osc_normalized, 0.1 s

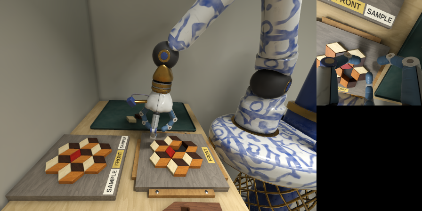R 445 56 55, 7 3 -100, -17 -98 -4, 42, tips 0 -30 133, 25 14 132, -25 14 133. Base. Camera 462 467 338, -5 -91 -41, -100 3 5

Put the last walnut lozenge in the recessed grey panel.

[0.043, -0.150, 0.000, -0.005, 0.007, 0.000, 0.40, 0.000, 0.000, 0.000, 0.000, 0.000, 0.000, 0.000, 0.000, 0.000, 0.000, 0.000, 0.000]
